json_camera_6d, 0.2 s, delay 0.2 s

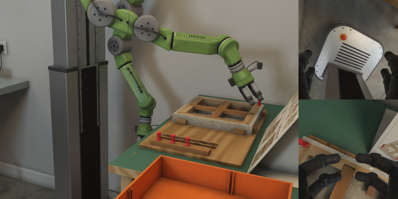R 418 9 1420, 51 82 24, 1 28 -96, 23, tips 18 -19 131, 18 20 130, -18 19 131, -18 -20 131. L -30 263 1759, -7 99 10, -13 9 -99, 126, tips 18 74 147, 18 -74 147, -18 -74 147, -18 74 147. Base. Camera 1308, 2 -96 -28
{"right": {"position": [0.418, 0.009, 1.420], "rotation": [0.858, -0.497, -0.129, 0.015, 0.276, -0.961], "gripper": 0.023, "thumb": [0.018, -0.019, 0.131], "index": [0.018, 0.020, 0.130], "middle": [-0.018, 0.019, 0.131], "ring": [-0.018, -0.020, 0.131]}, "left": {"position": [-0.030, 0.263, 1.759], "rotation": [0.990, 0.078, -0.119, -0.126, 0.093, -0.988], "gripper": 0.126, "thumb": [0.018, 0.074, 0.147], "index": [0.018, -0.074, 0.147], "middle": [-0.018, -0.074, 0.147], "ring": [-0.018, 0.074, 0.147]}, "base": [0.000, 0.000, 0.000]}

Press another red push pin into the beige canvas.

{"right": {"position": [0.414, 0.007, 1.418], "rotation": [0.856, -0.500, -0.132, 0.014, 0.277, -0.961], "gripper": 0.023, "thumb": [0.018, -0.020, 0.131], "index": [0.018, 0.020, 0.131], "middle": [-0.018, 0.020, 0.131], "ring": [-0.018, -0.020, 0.131]}, "left": {"position": [-0.033, 0.262, 1.758], "rotation": [0.990, 0.076, -0.120, -0.127, 0.095, -0.987], "gripper": 0.126, "thumb": [0.018, 0.074, 0.147], "index": [0.018, -0.074, 0.147], "middle": [-0.018, -0.074, 0.147], "ring": [-0.018, 0.074, 0.147]}, "base": [-0.001, -0.001, 0.000]}
